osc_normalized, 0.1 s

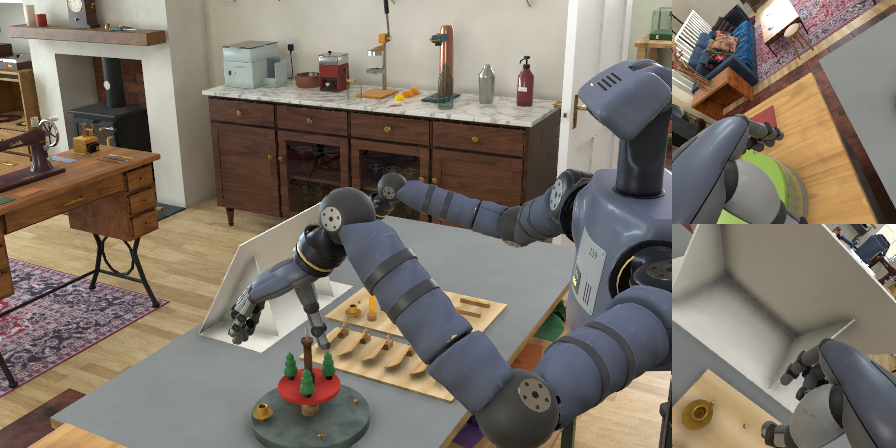R 511 -651 141, 0 0 -100, 90 -44 0, 28, tips 15 17 125, 15 76 126, 7 44 74, -10 40 66, -21 39 60. L 610 225 392, 0 0 -100, -94 34 0, 96, tips 15 12 123, 21 -106 124, 4 -106 125, -13 -107 122, -28 -104 102. Base. Camera 511 1236 930, 2 -94 -35, -100 -1 -3

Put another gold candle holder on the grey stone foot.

[-0.100, -0.136, -0.051, 0.003, -0.001, 0.013, 0.42, 0.000, 0.000, 0.000, 0.000, 0.000, 0.000, 0.000, 0.000, 0.000, 0.000, 0.000, 0.000, 0.000, 0.000, 0.000, 0.000, 0.000, 0.000, 0.000, 0.000, 0.000, -1.00, 0.000, 0.000, 0.000, 0.000, 0.000, 0.000, 0.000, 0.000, 0.000, 0.000, 0.000, 0.000, 0.000, 0.000, 0.000, 0.000, 0.000, 0.000]
